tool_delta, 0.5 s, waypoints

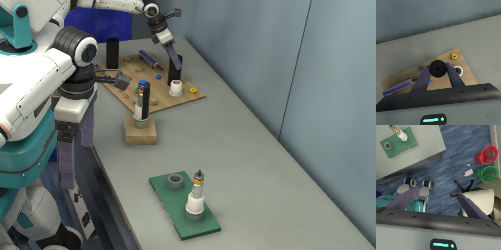R -156 713 883, 0 100 0, -12 0 -99, 128. L 50 997 1879, 43 89 15, 32 0 -95, 50. Base. Camera 1864, 5 56 82, 100 -10 0

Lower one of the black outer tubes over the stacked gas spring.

R500500500 L515503471500500500490 B500500500
